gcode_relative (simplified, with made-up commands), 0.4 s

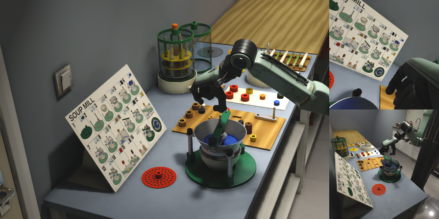R 584 133 228, 3 -7 -100, 96 -27 4, 27, tips 22 24 128, 22 88 130, 8 53 88, -14 49 79. Base. Camera -67 1457 1059, 46 -74 -49, -87 -50 -6

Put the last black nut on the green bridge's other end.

G91 G1 X46.4 Y-75.9 Z-27.1 A-2.6 B0.2 C8.7 S27.4
